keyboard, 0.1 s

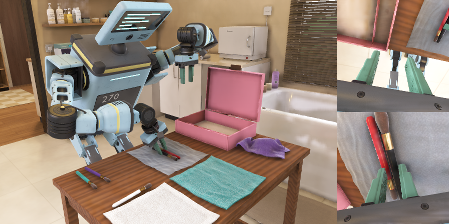R -41 540 1121, 31 91 28, -68 42 -60, 21. L 80 276 1316, -1 100 1, -72 0 -69, 44. Base. Camera 1287, -1 31 95, 100 3 0

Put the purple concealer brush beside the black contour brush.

R> a5 r9 s4 q1 z3
